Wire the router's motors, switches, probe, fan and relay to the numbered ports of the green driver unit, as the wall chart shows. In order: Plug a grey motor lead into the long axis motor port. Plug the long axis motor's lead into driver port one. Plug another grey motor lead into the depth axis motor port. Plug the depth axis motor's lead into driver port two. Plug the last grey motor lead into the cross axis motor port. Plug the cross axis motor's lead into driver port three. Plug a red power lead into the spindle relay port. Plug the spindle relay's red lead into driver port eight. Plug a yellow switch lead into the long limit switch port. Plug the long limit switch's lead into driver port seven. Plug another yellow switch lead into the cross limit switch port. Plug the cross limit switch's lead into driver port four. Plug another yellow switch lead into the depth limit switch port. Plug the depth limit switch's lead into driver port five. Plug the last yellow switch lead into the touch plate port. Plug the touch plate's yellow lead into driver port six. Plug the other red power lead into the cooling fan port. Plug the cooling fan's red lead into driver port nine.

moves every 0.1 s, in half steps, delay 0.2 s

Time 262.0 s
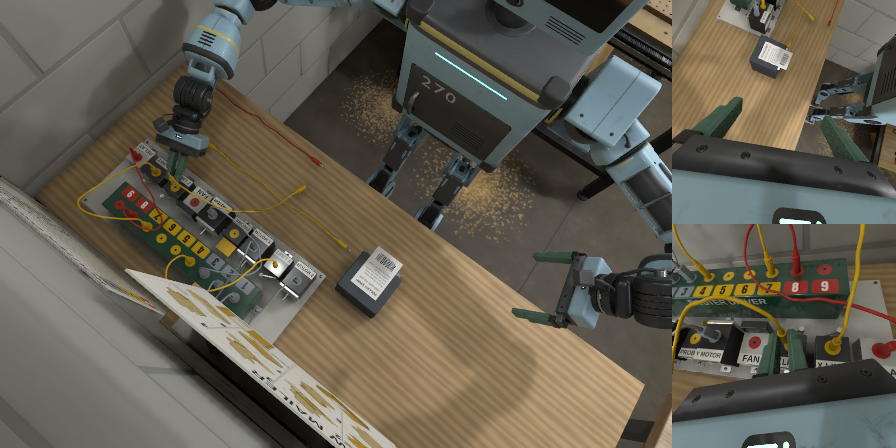C570 R415762367470562427408500538011e465709473 L603703293448581527546500589110e691698308

R498512500
R500512500
R500512500
R500514500
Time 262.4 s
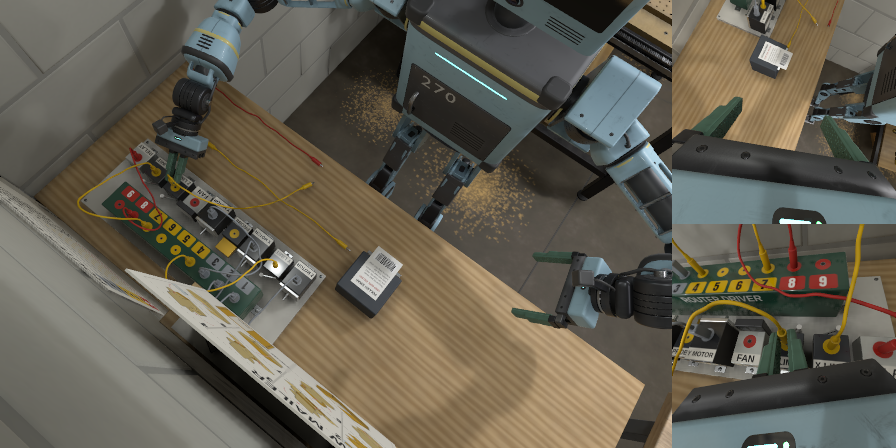C570 R413765367470562427408500538011e465710472 L603703293448581527546500589110e691698308

R500514500
R502512500
hold
R500508500
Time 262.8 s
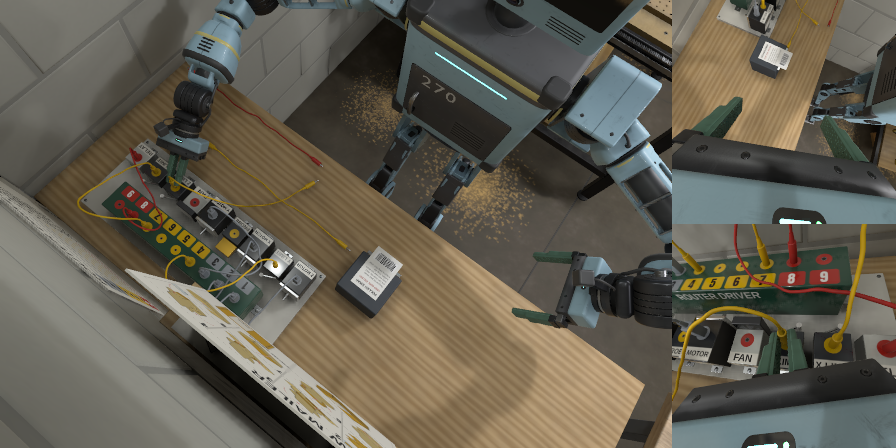C570 R413767367470561427408500538011e466711472 L603703293448581527546500589110e691697308

hold
hold
hold
hold
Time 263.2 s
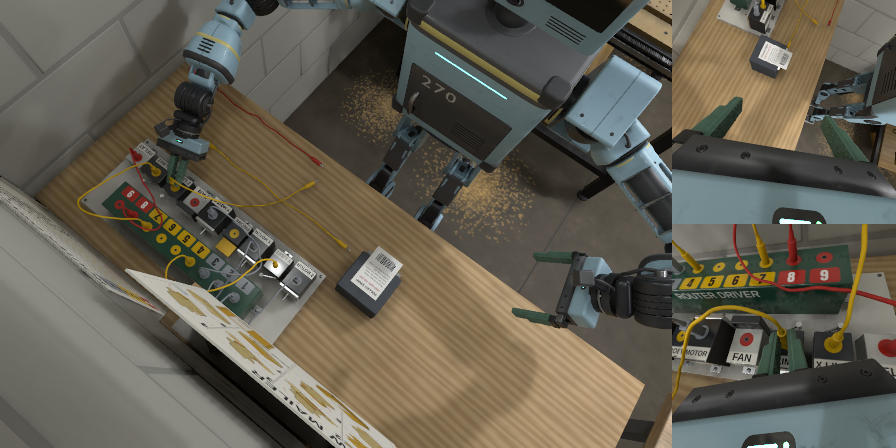C570 R413768367470561427408500538011e466711472 L603703293448581527546500589110e691698308

R500510500
R500520500500500500500
R500528500
R500534500
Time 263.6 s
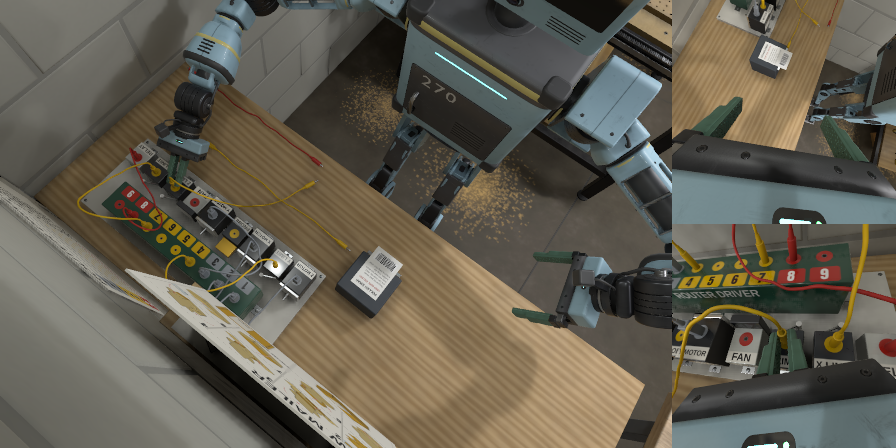C570 R413768367470561427408500538011e466711472 L603703293448581527546500589110e691697308

R500534498
R502526500
hold
hold
R502514500
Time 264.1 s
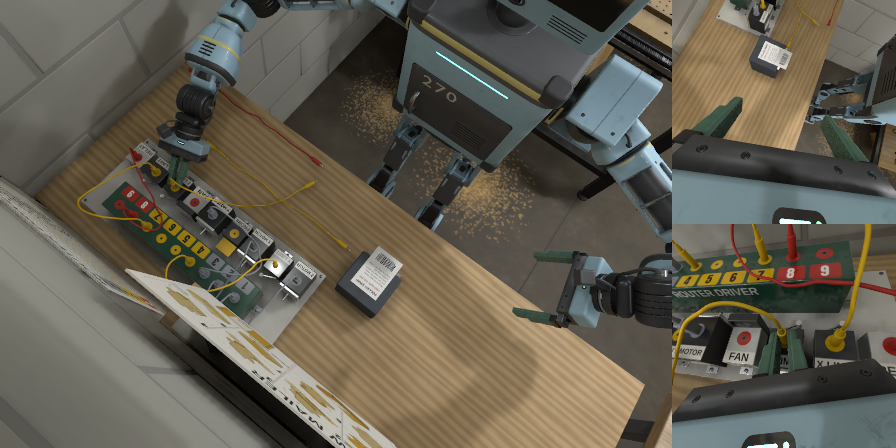C570 R413770367469559426408500539011e466713471 L604703293448581527546500589110e691697308

R502506500507500498514
R502504500
hold
hold
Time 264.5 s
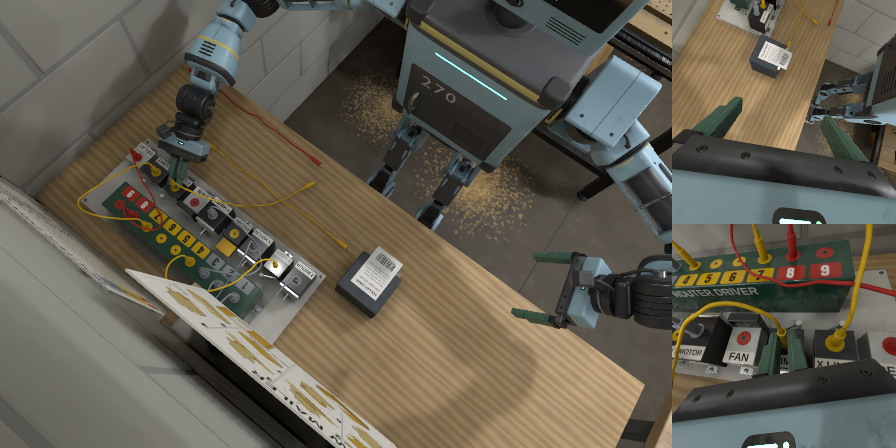C570 R414770367469561427408500539018e466712472 L603703293448581527546500589110e691698308

R500496500
R504490509
R509480523
R515462541500500498500
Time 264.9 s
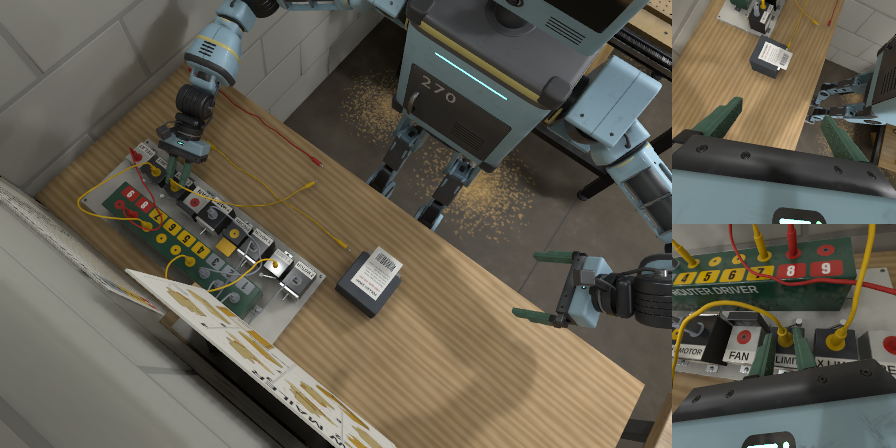C570 R414770367470562427408500539025e466712471 L603703293448581527546500589110e691698308

R521442550503502495500
R521418548513506489500
R519400540523508483500
R515390530528510478500
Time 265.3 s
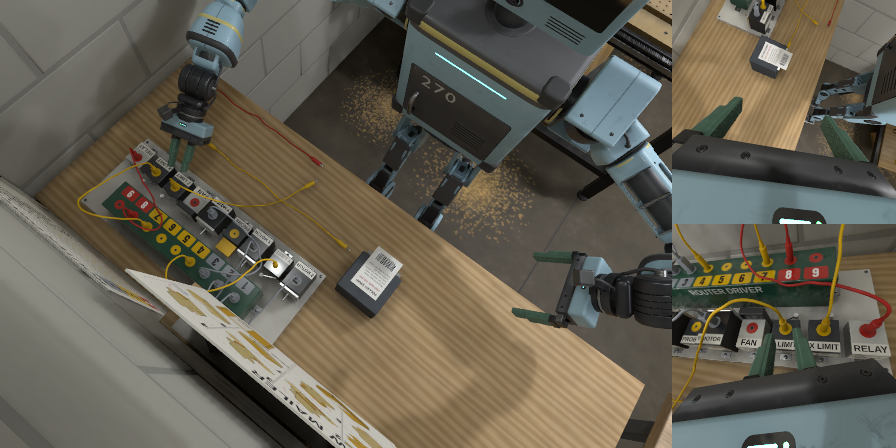C570 R416761375470563428408501539025e467706480 L603703293448581527546500589110e691697308

R519394523533510475500
R553424511533512473500
R591458497535512473500e485488461
R611488490538514472500
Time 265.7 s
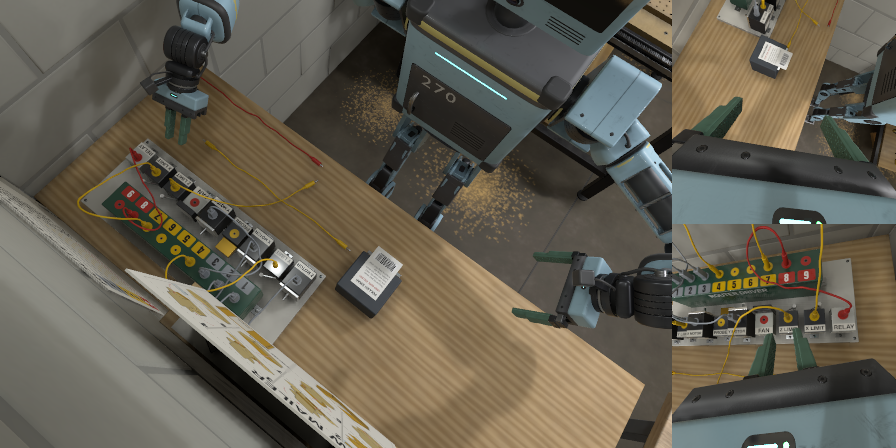C570 R422736382477581446412507548025e467697483 L603703293448581527546500589110e691697308

R616506489538514472500
R618518487538514470500
R618520487538514470500
R616522487538514470500
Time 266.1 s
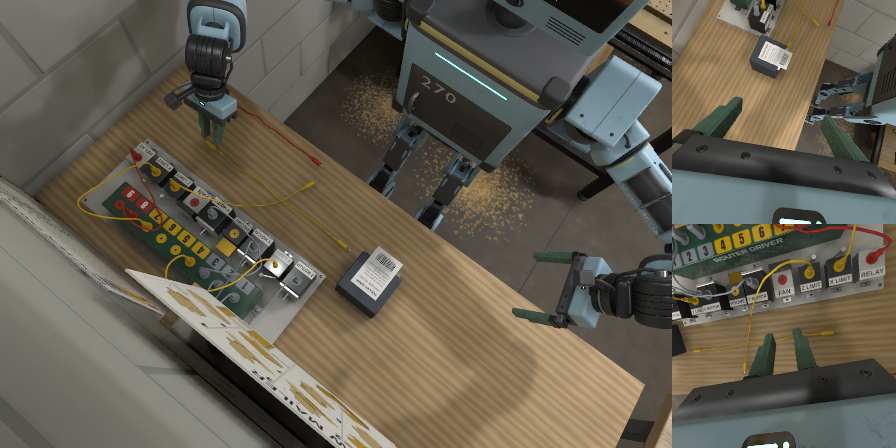C570 R446735381492596472420510559025e463696473 L603703293448581527546500589110e691698308

R619526485538512470500
R619528485538512470500e499516418
R619534485536514471500
R614542486533514473500
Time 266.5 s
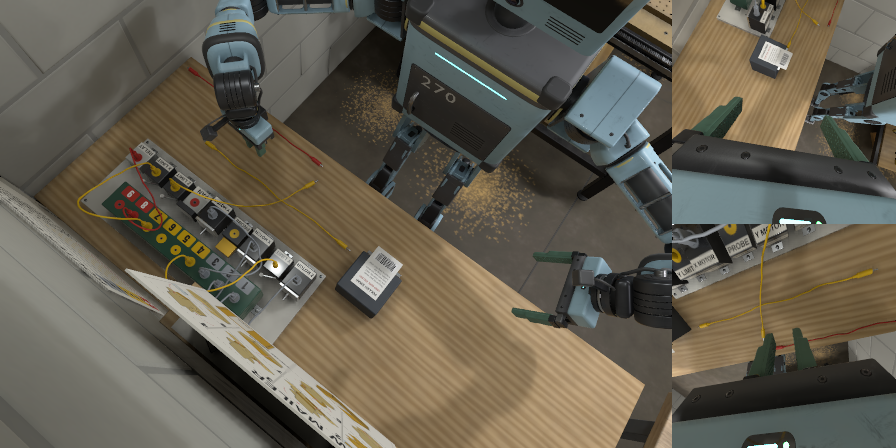C570 R472740378512599499428509569025e461700456 L603703293448581527546500589110e691698308

R606556488533512473500
R580578492530510476500
R552598496525508479500
R525590500518506484500
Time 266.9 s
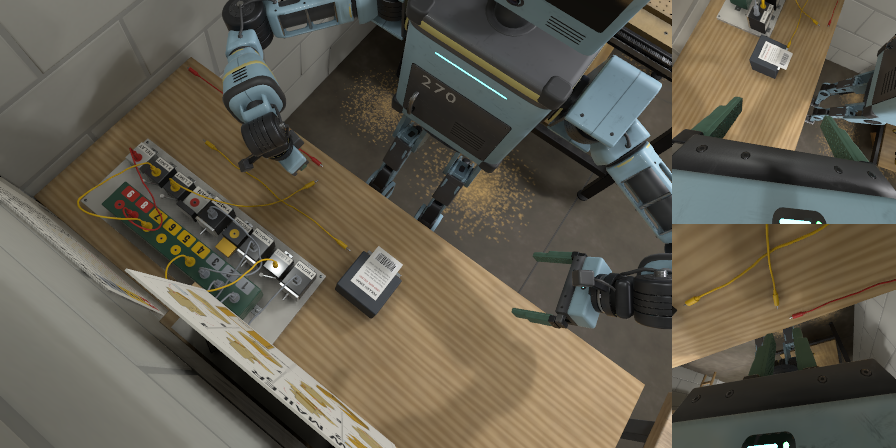C570 R496751375533592522437504577025e463707440 L603703293448581527546500589110e691697308

R508568502511504490500
R502536500
hold
R500500500
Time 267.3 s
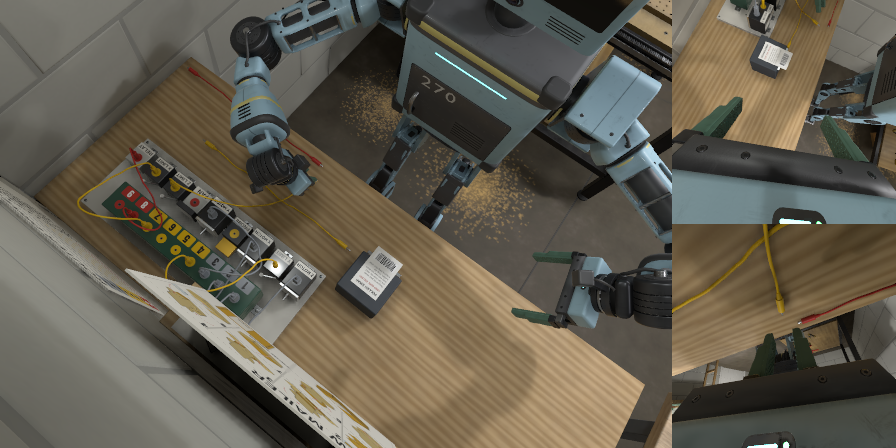C570 R501768375543584532440500580025e467717434 L603703293448581527546500589110e691697308

hold
hold
hold
R502538500500506500500
R503572503500510500500
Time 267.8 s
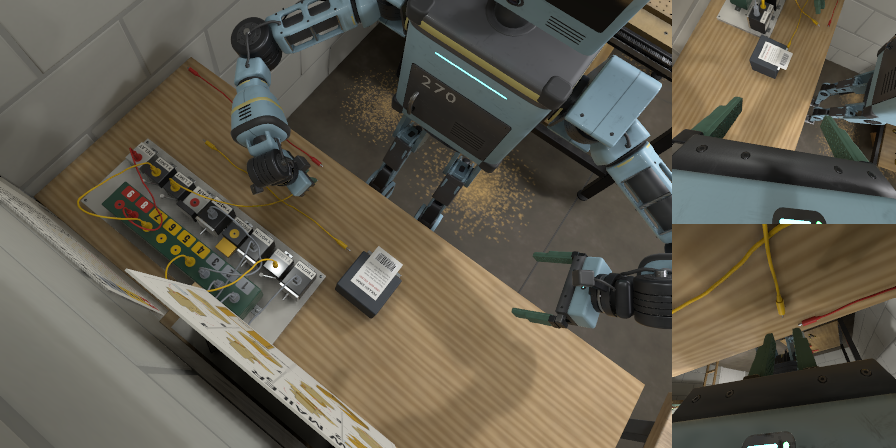C570 R501768375543585532440500580025e467717434 L603703293448581527546500589110e691697308

R503570505500508500500
R500546500
R500530500
R502520500
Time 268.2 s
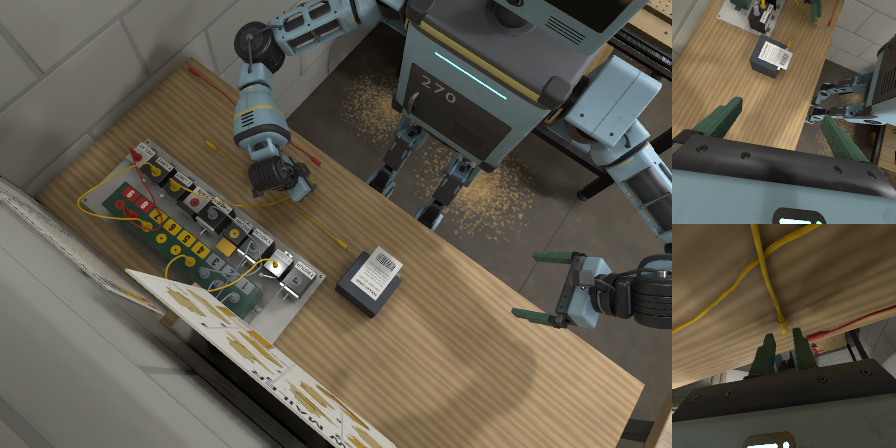C570 R501780376544585530445500583025e469722436 L603703293448581527546500589110e691698308

hold
R500510500500500500475
hold
hold
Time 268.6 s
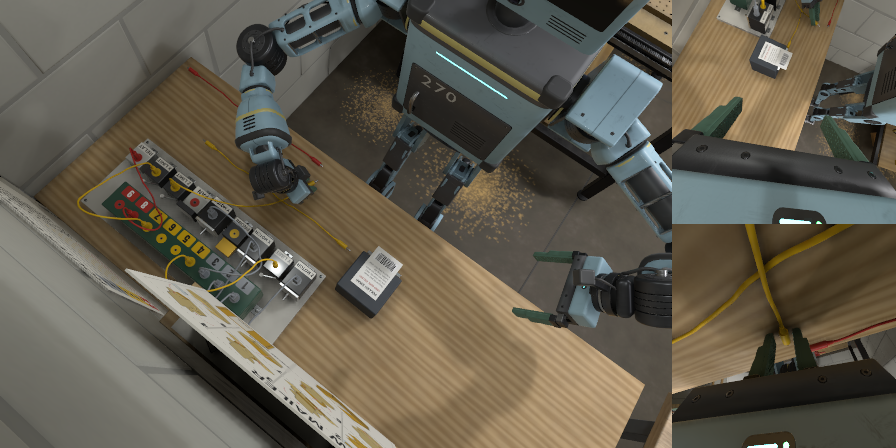C570 R501783376544585529445500583025e470723435 L603703293448581527546500589110e691697308

hold
hold
hold
R501494502
R500474502
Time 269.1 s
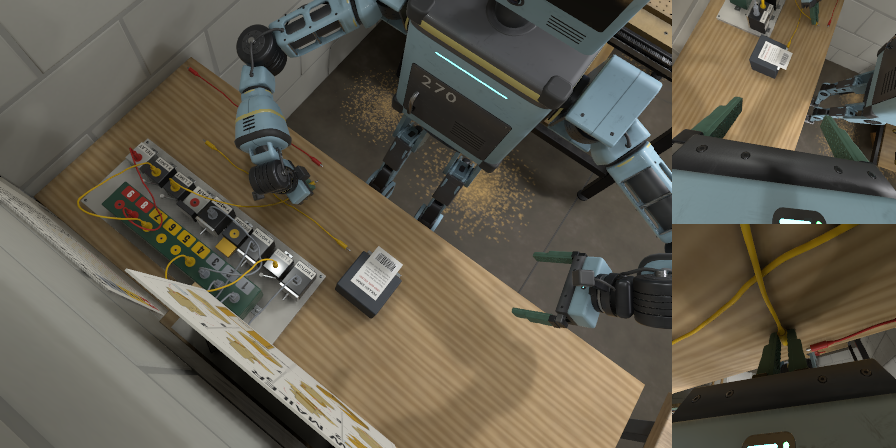C570 R501783375545585529445501583011e470723435 L603703293448581527546500589110e691697308

R495436495490498498500
R489410487480496497500
R475402477470494497500
R458402467464492496500
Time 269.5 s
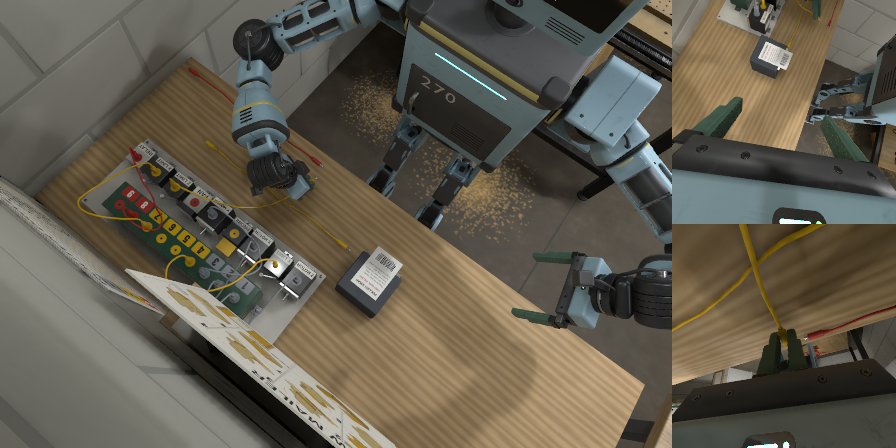C570 R500774375545586525444505583011e468721437 L603703293448581527546500589110e691698308

R448406461460490497500
R444412458455490499500
R443418455454488503500
R439422455453488507500
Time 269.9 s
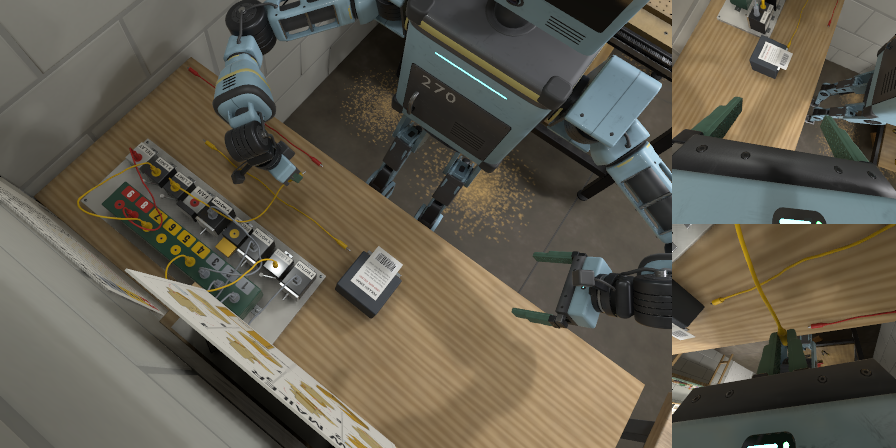C570 R491752367545589503439529574011e464712442 L603703293448581527546500589110e691697308

R435426454454490512500
R435430452454490514500
R432434451455488518500
R426440449456490522500
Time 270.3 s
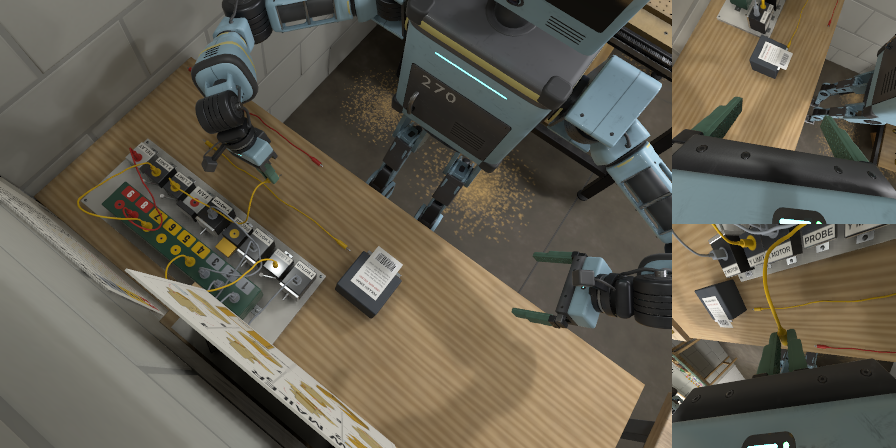C570 R477735357541588475431548554011e463706446 L603703293448581527546500589110e691697308

R422446446457492525500e496484499
R418450446458492529500
R413460444462492532500
R411466442463494534500
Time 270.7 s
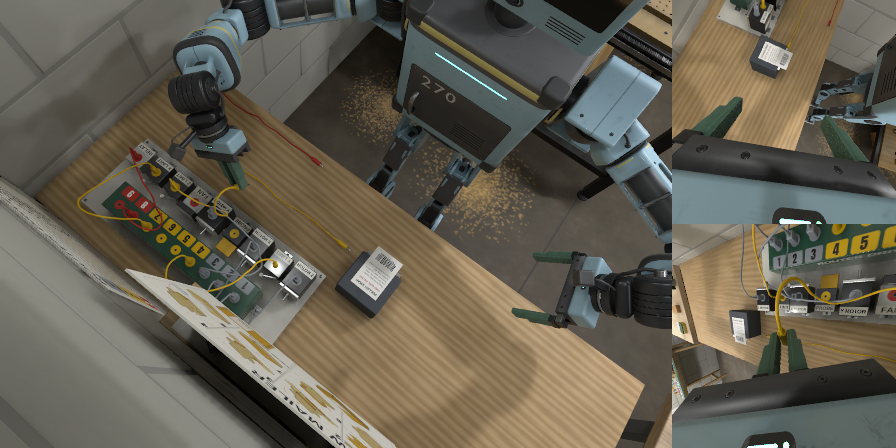C570 R461722346529581449419549532011e462703445 L603703293448581527546500589110e691698308

R408478439464496537500
R403490440468498538500
R405512440472498539500
R411534444474500539500
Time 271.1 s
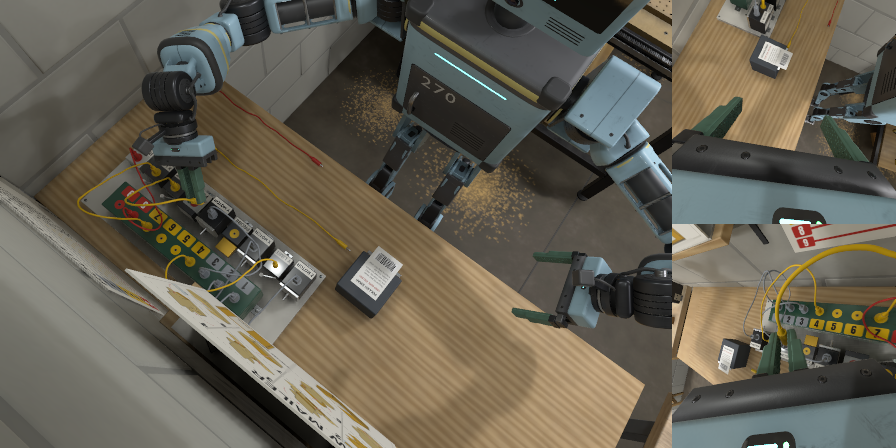C570 R441715333512570429407533516011e462702440 L603703293448581527546500589110e691698308

R432568459479502536500
R455596473482502533500
R479610487488502524500
R493608494493502513500
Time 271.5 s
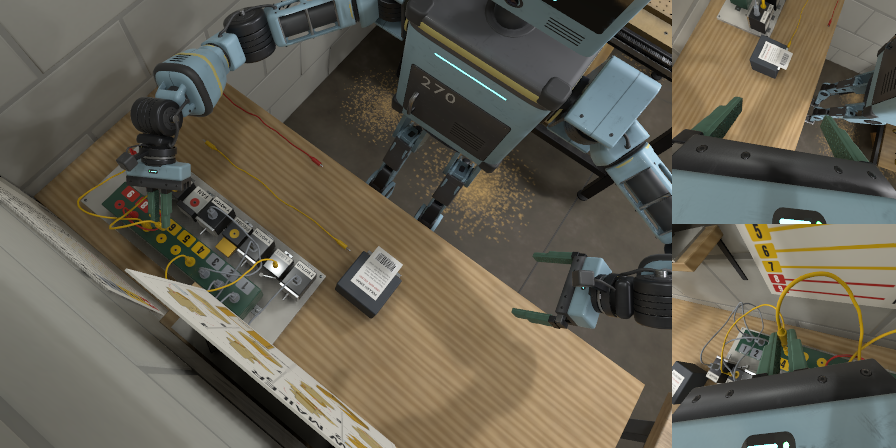C570 R423726323495557418401508512011e465707433 L603703293448581527546500589110e691698308

R500590498
R502566499
R500544500
R500528500
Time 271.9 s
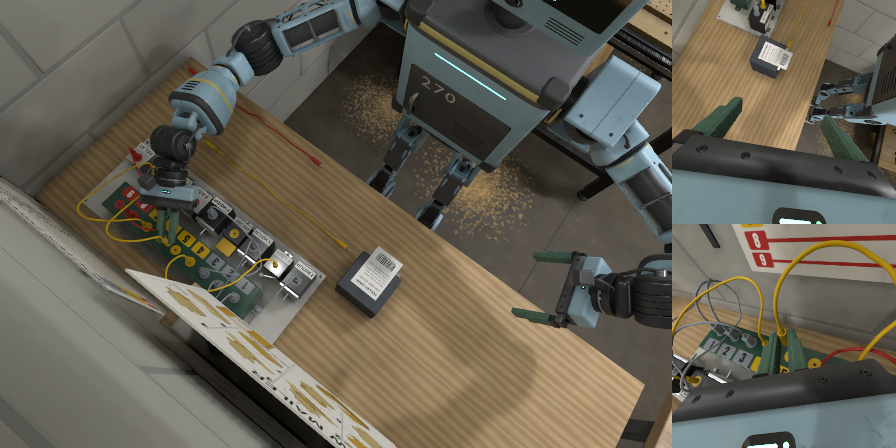C570 R421745322489552415401500513011e468719434 L603703293448581527546500589110e691698308

hold
R502504500
hold
hold
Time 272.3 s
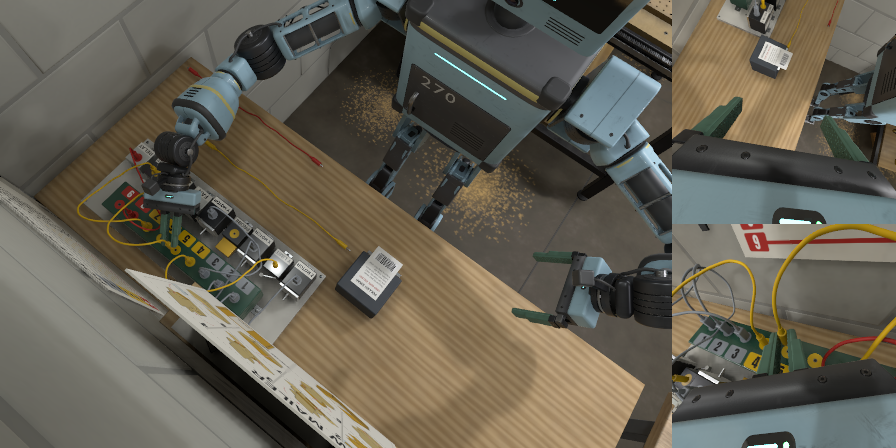C570 R421751322489552416401500513011e469721433 L603703293448581527546500589110e691698308

hold
R501510502498500501500
R505518505
R503520503498500501500
R500514500498500500500
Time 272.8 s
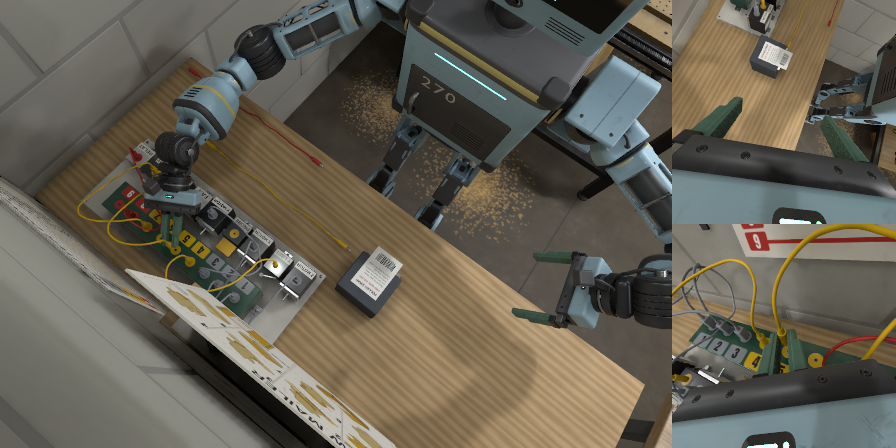C570 R422752322489552415401500513011e469722434 L603703293448581527546500589110e691698308

R500514498
R500512500
R500512500
R502516500
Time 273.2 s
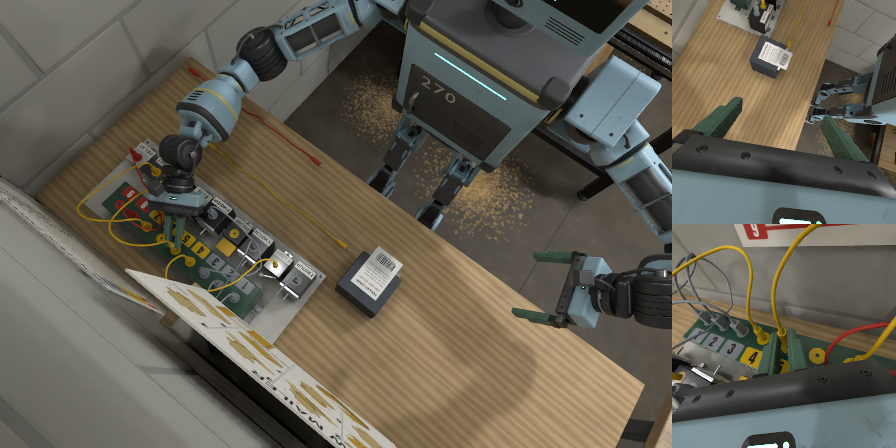C570 R422756322489551415401500513011e470724434 L603703293448581527546500589110e691698308

hold
hold
R502510499
hold
